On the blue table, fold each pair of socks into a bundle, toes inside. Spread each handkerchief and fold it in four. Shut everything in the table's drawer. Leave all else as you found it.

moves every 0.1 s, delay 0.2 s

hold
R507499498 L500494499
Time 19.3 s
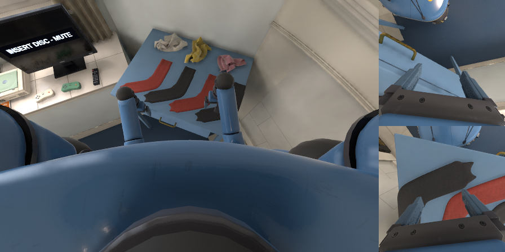C572 R534681334500600500400500500094e549647259 L424700329500600500400500500094e443648252 E501572

R509499497501500500500 L499484498
R505499498 L498484498
L499492498
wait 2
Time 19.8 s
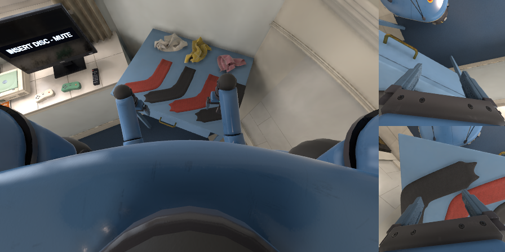C572 R536680333500600501400500500094e550647258 L423695329500600500400500500094e443648252 E501572

hold
hold
hold
B501503497
B503512490
B507524481
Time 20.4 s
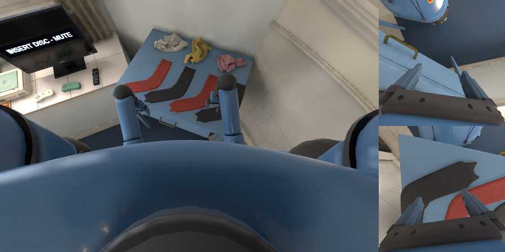C572 R536680333500600501400500500094e550647258 L424695328500600500400500500094e443648252 E501572

B511536472
B514546464
B516553458
B518558454
B520560452
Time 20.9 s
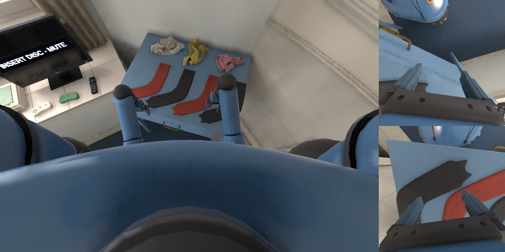C572 R536680333500600501400500500094e552647258 L423694329500600500400500500094e445648250 E501572

B520559452
B519557453
B517553457
B514546463
B511537470
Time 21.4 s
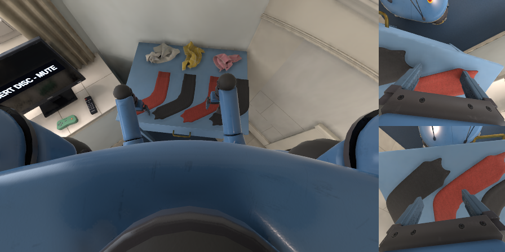C572 R536680333500600501400500500094e553647258 L424695328500600500400500500094e446648250 E501572

B508527478
B505515487
hold
hold
hold
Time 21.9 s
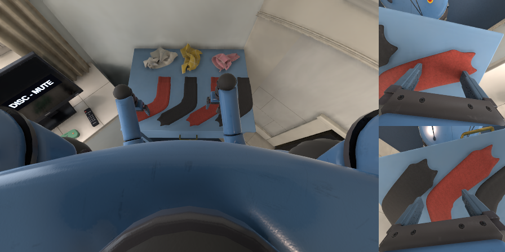C572 R537680333500600501400500500094e551647258 L424695328500600500400500500094e444648251 E501572

hold
hold
hold
hold
hold
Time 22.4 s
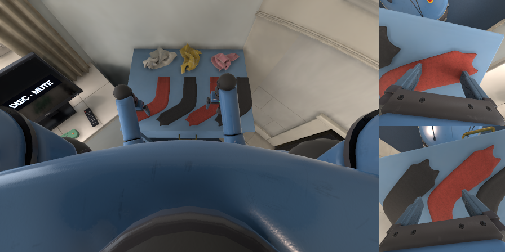C572 R536680333500600501400500500094e550647258 L424695328500600500400500500094e443648252 E501572

L501499500
hold
E500504
E499485
E498458
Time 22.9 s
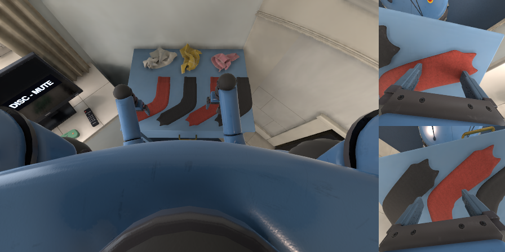C572 R536680333500600501400500500094e550647258 L424694329500600500400500500094e442648252 E501572

E498436
E498439
hold
hold
hold
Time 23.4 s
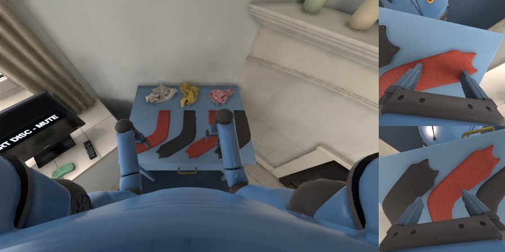C559 R535685329500600501400500499094e550652254 L423699324500600500400500500094e442653247 E500558

hold
hold
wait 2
R497500503500496500500 L501496498500498500497
R493501507501492500495 L502492497501497500495
R491501510501489500500 L503489497501496500500
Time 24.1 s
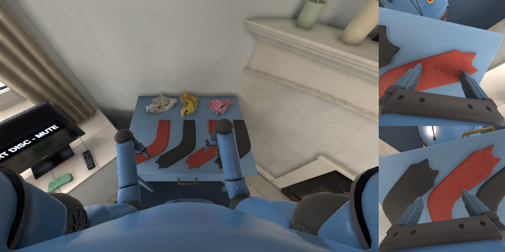C557 R535686329500600501400500498094e550653254 L423700323500600500400500499094e443654247 E500556

R490501511501487500493 L504488496501495500500
R489500512501487500500 L504488496501494500500
R489501512501487500500 L504489496502494500496
R489501513501488500500 L505491495501495500500
R489501512501489500496 L505494495501496500500
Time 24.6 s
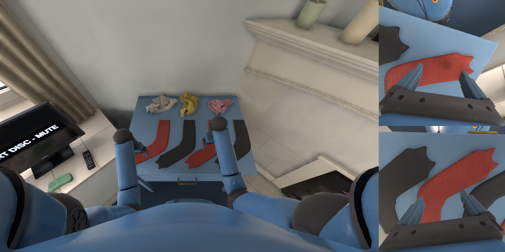C557 R529687334500600502403500476087e548652258 L425694321500600502401500490085e443654245 E500556

R489501511501487500500 L506497495500495500500
R490501510500483500497 L507499494500494500495
R490501510500482500500 L507499494500494500500
R490501510500482500500 L508500494499493500500
R490501510500483500500 L510500493499493500500
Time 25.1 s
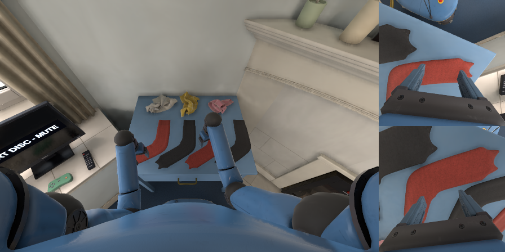C557 R524687341499600503413501451080e545650264 L428692318499600503402500480080e444654241 E500556

R489501510500484500496 L510500492500494500496
R489501510499484500500 L511500492500495499500
R489501510500485499497 L512500492499495499497
R489501510500486499500 L512500492499494500500
R489501511500486500500 L513499492500494500500
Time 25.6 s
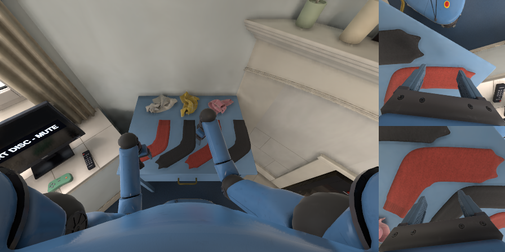C557 R518688346499600502433500426073e543648271 L433692314499600502405500468073e445654237 E500556

R490501511500487500500 L513499492500495499500
R490501510500487500496 L514500491499496499496
R489501510500488500500 L514500491499496500500
R489502510500489500497 L514500491500496500497
R490502509500489500500 L514500491500496500500
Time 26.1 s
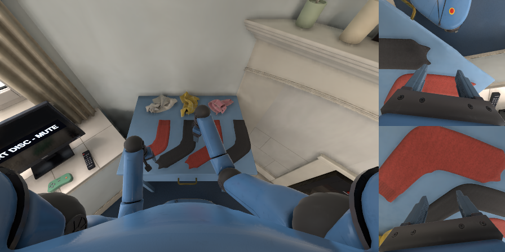C557 R512689352499600501454501411069e539645277 L441692310499600501409500459069e445654232 E500556

R490501509500489500500 L514500492500496500500
R490500509500490500500 L513500492500496499500
R491501509500491500495 L513500491500496499496
R491501509500491500500 L513499492499497500500
R491501508500491500500 L513499493499497500497
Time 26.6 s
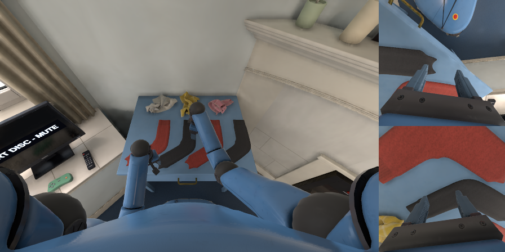C557 R506690357499600500473500404061e536642282 L448692305499600501412500452062e444653228 E500556

R491501508500492500500 L512500493500497499500
R492501507500493499496 L512500493500497499500
R493501507500493500500 L511500493500497500500
R493501506500493500497 L510500494500498500495
R494500506500494500500 L509500494500498500500
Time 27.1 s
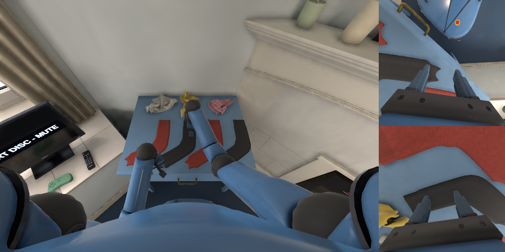C557 R501691362500600500488500401057e532638288 L455692301500600500415500447059e442653225 E500556

R494500506500494500500 L508500495500498499500
R495501505500495500500 L507500496500498499500
R496500504500495500500 L506499496499498500500
hold
R499500500500499500497 L501500499500500500497
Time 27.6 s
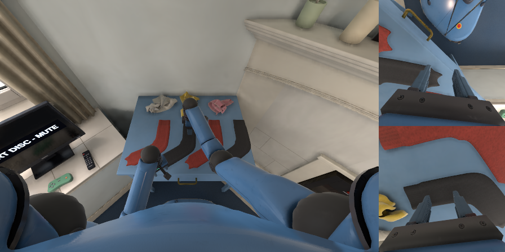C557 R498691365500600500499500400054e530635291 L460692298500600500417500444054e441653223 E500556

R500500500500500500497 L501500500500500500497
L500500500
R500499500500500500497
hold
hold
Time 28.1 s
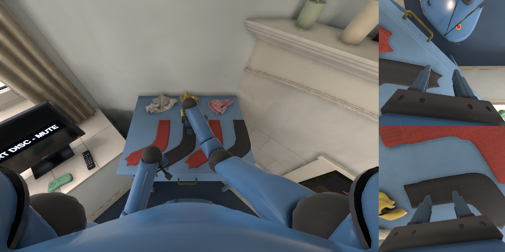C557 R498692365500600500501500400051e530634292 L460692298500600500418500443051e440653224 E500556

hold
B502501500
B509501500
B518502500
B525503500
R500503503 B529504500
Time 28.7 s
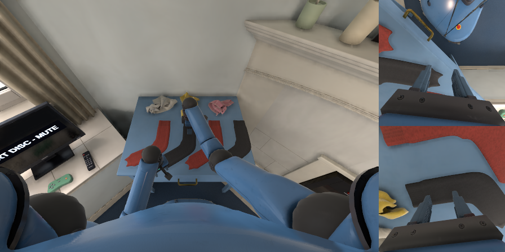C556 R498691366500600500501500400051e530634293 L460691299500600500418500443051e440653224 E500556

B529504501
B524504501
B515503500
B506501500
hold
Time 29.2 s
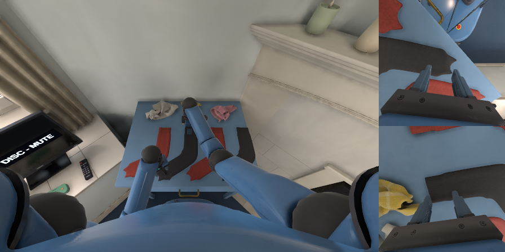C557 R498692364500600499501499400051e530634289 L460692297500600499418499443051e441653221 E500556

hold
hold
hold
hold
R501506500 L502506501
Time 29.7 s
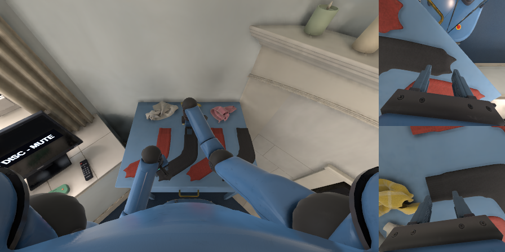C557 R498691365500600500501500400051e529634293 L460692298500600500418500443051e440653224 E500556

R503511499 L505511501
R504515498 L506514501
R504516499 L507516502
R503515500 L506515502
R502513500 L505512502
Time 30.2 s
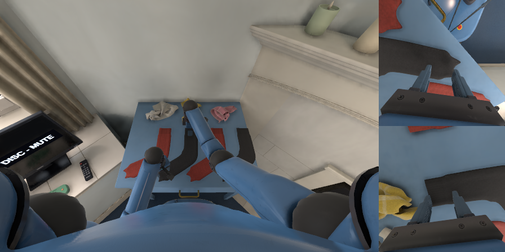C557 R499697365500600500501500400051e530635292 L462697299499600500418499443051e440653224 E500556

R502507499 L503506501
R501502499501501500500
hold
R500500500
hold
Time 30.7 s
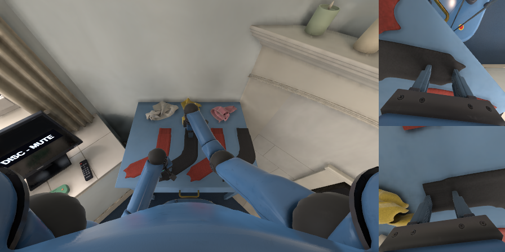C557 R500701365500600500501500400051e531635291 L464701299500600500418500443051e440653224 E500556

hold
L500501500
R500502500
L500502500
R500502500
R500503500499500500493 L500502500500500500494
hold
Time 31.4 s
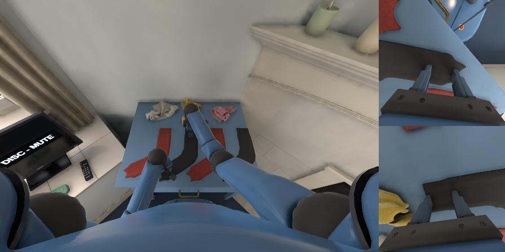C557 R500701365500600500501500400051e531635292 L464701300500600500418500443051e440653224 E500556

R500504500 L500503500499500500494
R500504500500500500504
hold
L499502500500500500497
R501505499
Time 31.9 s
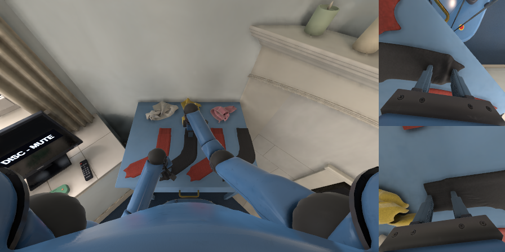C557 R500701365500600500501500400044e530635292 L464701300500600500418500443045e440653225 E500556

L500503500499500500496
L500503500499500500510
L500503500500501500503
hold
hold
